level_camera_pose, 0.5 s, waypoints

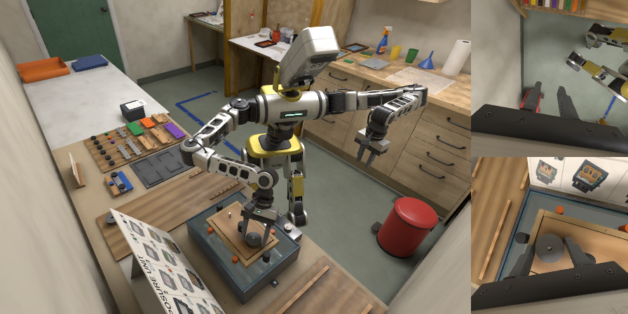R 69 767 511, -17 88 -44, -93 0 37, 61. L 517 686 812, 0 100 0, -53 0 85, 32. Base. Camera 888, 1 64 77, 100 -1 0
R517692378483588456407500537061 L629671453500600500447500585032 B500500500

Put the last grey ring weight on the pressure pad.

R512684381483588457407500537061
